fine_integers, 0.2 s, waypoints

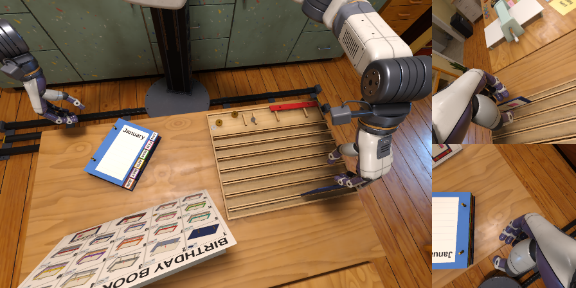R 529 -153 102, -16 59 -79, 67 -52 -53, 31, tips 15 24 124, 21 70 125, 4 70 125, -13 71 121, -27 73 109. L 650 572 226, -8 -5 -100, -88 -46 9, 26, tips 15 -26 125, 21 -68 125, 4 -68 125, -12 -68 121, -28 -70 109. Base. Camera 815 269 656, -40 3 -92, -11 99 8
52872,-15273,10201,-22854,-9750,-1124,3093,1509,2399,12408,2092,6954,12500,388,7030,12508,-1262,7065,12145,-2736,7271,10901,65021,57222,22633,26154,-15838,-605,2646,1502,-2628,12455,2081,-6792,12540,431,-6756,12524,-1245,-6833,12146,-2799,-6989,10927,0,0,0

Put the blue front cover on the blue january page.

52879,-15270,10202,-22849,-9752,-1127,3080,1506,2406,12408,2088,6963,12485,390,7025,12512,-1260,7068,12142,-2727,7270,10903,65287,63383,21202,25678,-17618,-176,2623,1512,-2650,12443,2079,-6775,12536,429,-6741,12518,-1236,-6880,12179,-2794,-6969,10928,0,0,1
